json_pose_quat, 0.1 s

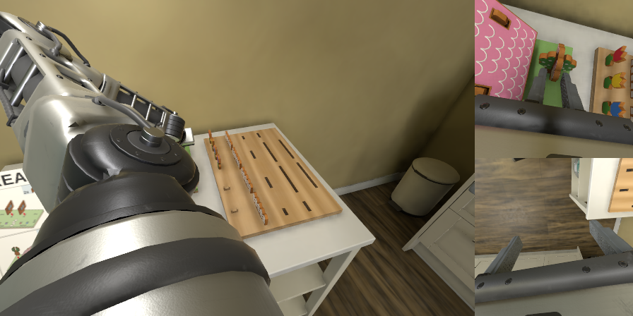R 401 46 347, 0 0 -100, 0 100 0, 110. L 155 719 81, 11 66 -74, 99 -16 0, 24. Base. Head 64 39. Camera 78 77 520, 34 70 -63, 90 -44 0
{"right": {"position": [0.401, 0.046, 0.347], "rotation": [0.000, 0.000, 1.000, 0.000], "gripper": 0.110}, "left": {"position": [0.155, 0.719, 0.081], "rotation": [0.232, -0.712, -0.604, -0.274], "gripper": 0.024}, "base": [0.000, 0.000, 0.000], "head": [1.118, 0.679]}

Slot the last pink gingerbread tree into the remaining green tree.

{"left": {"position": [0.156, 0.719, 0.081], "rotation": [0.232, -0.712, -0.603, -0.273], "gripper": 0.027}}
